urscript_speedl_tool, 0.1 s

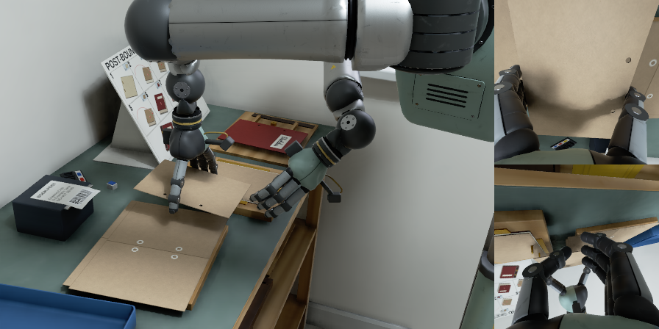R 65 577 957, -72 70 -5, -8 -15 -99, 14, tips 0 -17 145, 23 15 146, 0 15 147, -23 15 147. L -92 586 1008, 4 100 -1, -31 0 -95, 126, tips 0 84 140, 23 -83 141, 0 -85 140, -23 -85 140. Base. Camera 654, 2 46 89, 100 -5 0

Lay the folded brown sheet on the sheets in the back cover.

speedl(in_tool([0.000, 0.000, 0.000, 0.00, 0.00, 0.00]), a=5) # right
rq_move(226) # right
set_thumb([0.000, 0.000, 0.000]) # right
set_index([0.000, 0.000, 0.000]) # right
set_middle([0.000, 0.000, 0.000]) # right
set_ring([0.000, 0.000, 0.000]) # right
speedl(in_tool([-0.003, -0.207, 0.001, -0.02, 0.07, 0.12]), a=5) # left
rq_move(0) # left
set_thumb([0.000, 0.000, 0.000]) # left
set_index([0.000, 0.000, 0.000]) # left
set_middle([0.000, 0.000, 0.000]) # left
set_ring([0.000, 0.000, 0.000]) # left
set_base([0.000, 0.000, 0.00])
